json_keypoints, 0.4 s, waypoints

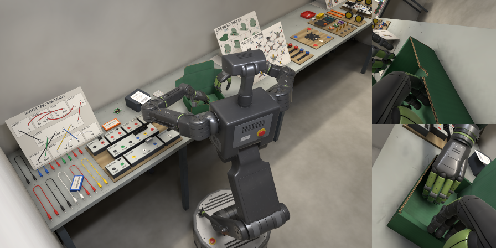R 495 -170 933, -1 0 -100, 5 100 0, 31, tips 14 23 124, 21 69 125, 4 70 125, -12 70 121, -28 73 109. L 482 -2 868, 25 -4 -97, 6 100 -2, 58, tips 13 -11 124, 20 -83 125, 4 -84 125, -13 -86 122, -26 -84 110. Base. Camera -917 671 2212, 67 -27 -69, -41 -91 -3
{"right": {"points": [495.4, -170.4, 1053.1, 493.4, -195.5, 933.0, 496.1, -144.4, 933.2], "thumb": [14.4, 23.1, 124.3], "index": [20.8, 68.8, 125.3], "middle": [4.1, 69.6, 124.9], "ring": [-12.4, 70.4, 121.3], "little": [-27.6, 72.8, 109.2]}, "left": {"points": [452.7, 2.7, 983.9, 484.5, 37.0, 866.7, 479.9, -40.4, 868.5], "thumb": [12.6, -11.0, 123.9], "index": [20.4, -82.5, 124.7], "middle": [4.0, -84.5, 125.1], "ring": [-13.0, -86.1, 121.9], "little": [-26.4, -84.3, 110.5]}, "base": [0.0, 0.0, 0.000]}

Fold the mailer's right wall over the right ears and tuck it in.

{"right": {"points": [494.5, -169.4, 1034.0, 492.1, -195.5, 914.1, 494.8, -144.1, 913.9], "thumb": [14.6, 23.6, 123.8], "index": [20.9, 70.9, 125.3], "middle": [4.1, 70.0, 124.9], "ring": [-12.4, 69.9, 121.4], "little": [-27.4, 71.9, 109.2]}, "left": {"points": [452.9, 3.8, 972.1, 483.7, 41.1, 855.3, 479.1, -38.3, 855.8], "thumb": [15.1, -9.8, 124.3], "index": [21.3, -84.0, 125.2], "middle": [4.0, -84.7, 125.1], "ring": [-12.9, -86.3, 121.9], "little": [-27.2, -87.7, 109.2]}, "base": [0.4, 0.2, 0.000]}
